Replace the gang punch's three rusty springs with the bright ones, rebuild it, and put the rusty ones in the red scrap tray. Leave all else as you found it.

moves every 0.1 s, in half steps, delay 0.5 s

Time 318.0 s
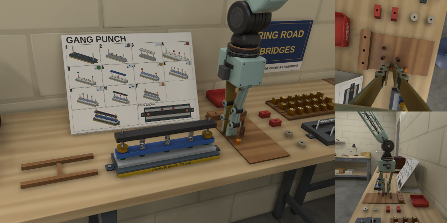C528 R553625461500600500535500406013e592452393

R491440491
R478430475
R464422463
R452424451
R447434445
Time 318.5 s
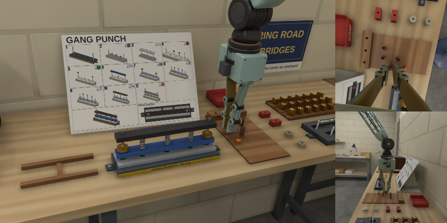C528 R553620461500600500535500406013e593450392

R446442442
R449452443
R454464449
R459480458
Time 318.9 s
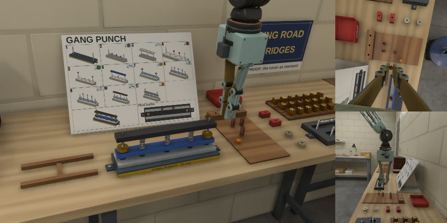C528 R548605455500600501534501406013e594441383

R474502476
R488520490
R496528499
R500520500
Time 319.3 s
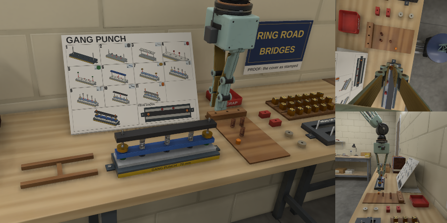C528 R537593443500600501534501406013e591433372

R500510500
hold
hold
hold
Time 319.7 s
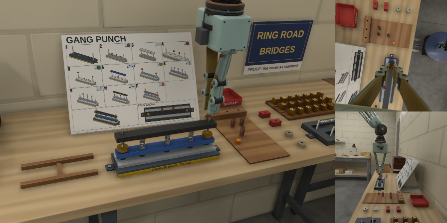C528 R532595438501600500535500406013e587432368

R500506500
R500512500
R500514500
R500510500
R500506500
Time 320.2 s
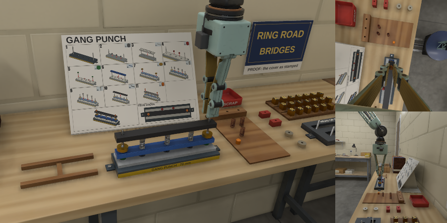C528 R532597438500600500535500406013e587433369

hold
hold
hold
R500506500
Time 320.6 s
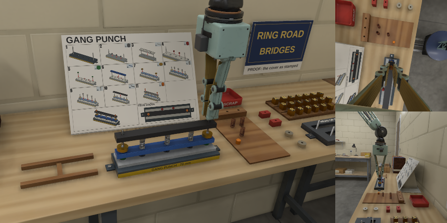C528 R532598438500600500535500406013e586434370

R500512500
R500514500
R500514500
R500520500
R500524500
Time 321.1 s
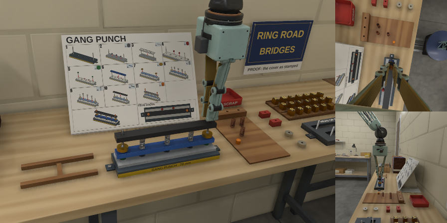C528 R532599438500600500535500406013e586435370

R500526500500500500500
hold
hold
hold
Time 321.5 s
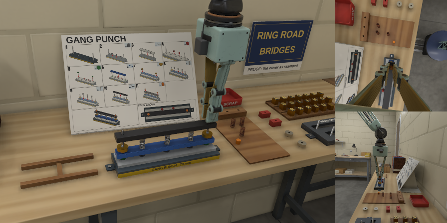C528 R532600438500600500535500406013e586435371

R500514500
R500506500
R500500500
R500496500
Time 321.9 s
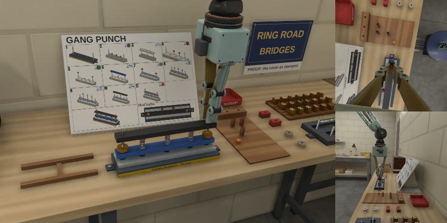C528 R532601438500600500535500406013e585435371

hold
hold
R500498500
R500498500500500500519
R500500500
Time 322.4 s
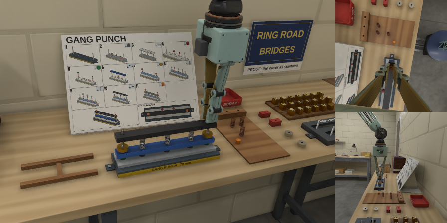C528 R532601438500600500535500406013e585435371

hold
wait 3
R502496500
R502472500
R506450501
